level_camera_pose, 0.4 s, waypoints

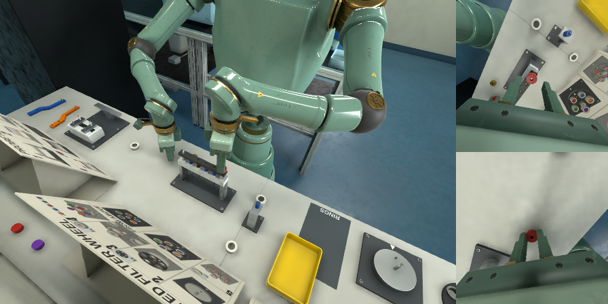R -173 625 566, 1 100 0, -18 0 98, 21. L 11 465 405, -1 100 -1, -16 -1 -99, 42. Base. Camera 642, 4 73 69, 100 -5 0
R457656392501600500482500598021 L503616351499600499484499401042 B500500500

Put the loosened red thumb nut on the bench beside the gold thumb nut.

R457657392501600501482500598000 L503621351499600499467499406035
